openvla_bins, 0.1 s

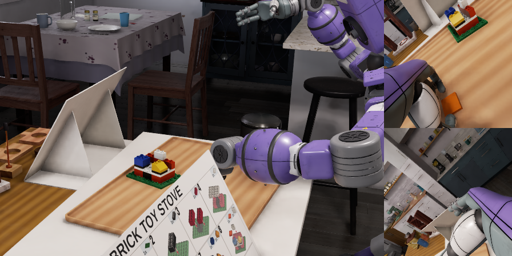R 200 -356 1817, -54 45 -71, -82 -9 56, 96, tips 15 -12 123, 21 106 124, 4 106 125, -13 107 122. L 1 213 1408, -2 94 33, 84 20 -50, 26, tips 16 -18 107, 16 -75 107, 6 -43 74, -10 -40 66. Base. Camera 680, 3 -94 -33

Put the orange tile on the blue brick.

128 128 128 128 128 128 255 128 128 128 128 128 128 128 128 128 128 128 128 128 130 129 128 128 128 70 128 128 128 128 128 128 128 128 128 128 128 128 128 128 128
